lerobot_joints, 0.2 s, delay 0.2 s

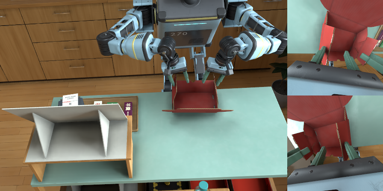R joints 127 36 -81 106 97 -81 75, 511 -84 143, 9 30 -95, -6 -95 -31, 60. L joints 119 29 -72 99 94 -90 68, 521 62 143, 4 -31 -95, -4 -95 30, 60. Torso joints 327. Base. Camera 1599 -212 1184, -70 -3 -72, 1 100 -6
{"right_j1.pos": 126.7, "right_j2.pos": 35.7, "right_j3.pos": -81.4, "right_j4.pos": 105.7, "right_j5.pos": 97.0, "right_j6.pos": -81.4, "right_j7.pos": 75.3, "right_grip.pos": 55, "left_j1.pos": 119.1, "left_j2.pos": 29.3, "left_j3.pos": -71.6, "left_j4.pos": 99.3, "left_j5.pos": 93.7, "left_j6.pos": -89.5, "left_j7.pos": 68.1, "left_grip.pos": 55, "t1.pos": 326.7, "forward.pos": 0.0, "left.pos": 0.0, "turn_left.pos": 0.0}

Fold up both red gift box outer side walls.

{"right_j1.pos": 125.3, "right_j2.pos": 41.5, "right_j3.pos": -81.5, "right_j4.pos": 107.4, "right_j5.pos": 98.3, "right_j6.pos": -81.1, "right_j7.pos": 71.2, "right_grip.pos": 54, "left_j1.pos": 117.2, "left_j2.pos": 34.5, "left_j3.pos": -70.8, "left_j4.pos": 100.6, "left_j5.pos": 94.7, "left_j6.pos": -89.7, "left_j7.pos": 64.2, "left_grip.pos": 54, "t1.pos": 331.5, "forward.pos": 0.2, "left.pos": -0.1, "turn_left.pos": 0.0}
